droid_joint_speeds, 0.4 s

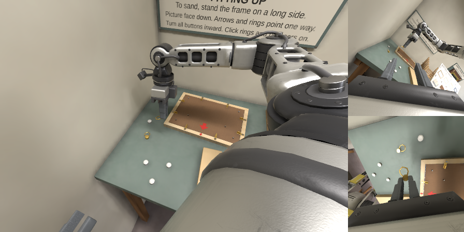R joints 64 68 -74 97 -88 85 -1, 402 -337 124, -13 17 -98, 46 -87 -21, 14. L joints -29 9 -7 124 92 -58 -52, 283 18 151, 35 -93 0, -78 -30 55, 49. Torso joints 484. Base. Head -47 46. Camera 94 -59 539, 47 -51 -72, -73 -68 0

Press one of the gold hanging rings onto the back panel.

[-0.05, 0.05, 0.14, -0.92, 0.39, 0.22, -1.71, 1.00, 0.00, 0.00, 0.00, 0.00, 0.00, 0.00, 0.00, 0.56, 0.000, 0.000, 0.000, 0.000, 0.00, 0.00]
